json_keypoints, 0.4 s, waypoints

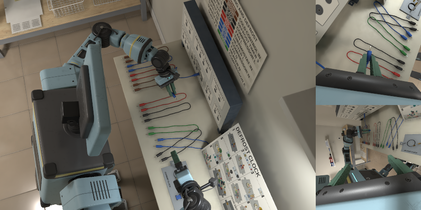R 407 -232 388, 2 84 -55, 23 -54 -81, 110. L 524 202 104, 14 -50 -86, -96 -28 0, 11. Base. Camera 257 -527 1623, 10 41 -91, 96 -29 -2
{"right": {"points": [404.8, -332.3, 453.2, 391.9, -197.0, 440.3, 421.7, -266.7, 334.7]}, "left": {"points": [506.6, 261.7, 206.3, 508.9, 197.5, 103.7, 538.9, 206.4, 103.6]}, "base": [0.0, 0.0, 0.000]}

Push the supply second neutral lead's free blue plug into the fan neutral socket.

{"right": {"points": [404.5, -332.3, 453.4, 391.6, -197.1, 440.5, 421.6, -266.7, 334.9]}, "left": {"points": [523.2, 218.3, 226.1, 564.8, 170.0, 123.9, 577.5, 185.5, 123.7]}, "base": [0.2, 0.0, 0.000]}
